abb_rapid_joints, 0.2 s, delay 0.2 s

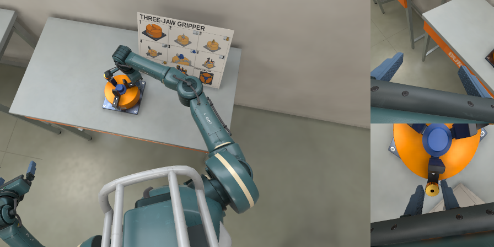R joints 82 14 -90 41 -94 83 -67, 627 -166 116, 0 0 -100, 100 8 0, 34. L joints 10 41 16 122 -135 85 7, 488 384 239, 74 -6 -67, -8 -100 0, 110. Torso joints 492. Base. Camera 108 -102 1079, 22 -14 -97, -56 -83 -1
T_ROB_R: MoveAbsJ [81.8,13.8,-90.0,40.7,-93.9,82.6,-67.3], vmax, fine, tool0;
T_ROB_R: g_MoveTo 33.6;
T_ROB_L: MoveAbsJ [9.8,41.1,15.6,121.9,-134.7,85.3,6.8], vmax, fine, tool0;
T_ROB_L: g_MoveTo 110.0;
Set_torso [491.6];
Set_base [0.0,0.0,0.0];

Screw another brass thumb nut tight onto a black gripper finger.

T_ROB_R: MoveAbsJ [82.0,13.9,-90.4,40.7,-93.3,82.3,-116.5], vmax, fine, tool0;
Set_base [0.1,0.1,0.0];
